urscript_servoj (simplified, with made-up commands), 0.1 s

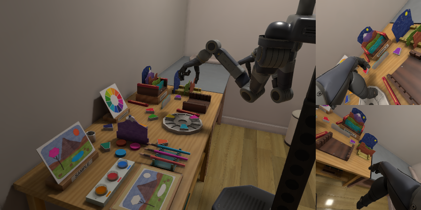R joints 97 8 -62 142 28 -110 -15, 317 -287 191, 0 0 -100, 100 0 0, 96, tips 15 -12 123, 21 106 124, 4 106 125, -13 107 122, -28 104 102. L joints -61 44 45 100 -44 -89 0, 513 53 203, 2 9 -100, -100 -6 -2, 69, tips 15 -4 124, 24 -87 126, 6 -90 125, -10 -40 67, -22 -39 60. Torso joints 620. Base. Camera -83 1232 621, 51 -76 -41, -82 -58 4
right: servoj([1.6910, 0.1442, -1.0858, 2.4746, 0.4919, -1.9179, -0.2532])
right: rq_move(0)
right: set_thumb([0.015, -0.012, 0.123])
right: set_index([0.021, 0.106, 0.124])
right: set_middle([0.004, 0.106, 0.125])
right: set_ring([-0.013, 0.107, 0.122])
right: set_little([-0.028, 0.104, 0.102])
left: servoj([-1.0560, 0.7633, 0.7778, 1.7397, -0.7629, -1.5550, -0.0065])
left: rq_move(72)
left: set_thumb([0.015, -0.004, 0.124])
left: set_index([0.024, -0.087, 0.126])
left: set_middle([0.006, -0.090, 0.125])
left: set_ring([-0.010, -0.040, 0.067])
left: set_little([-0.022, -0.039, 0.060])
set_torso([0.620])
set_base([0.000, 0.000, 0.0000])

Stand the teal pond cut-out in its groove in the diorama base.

left: servoj([-0.9926, 0.7759, 0.7372, 1.5085, -0.8651, -1.3997, 0.1467])
left: rq_move(130)
left: set_thumb([0.015, -0.018, 0.124])
left: set_index([0.024, -0.075, 0.126])
left: set_middle([0.006, -0.078, 0.125])
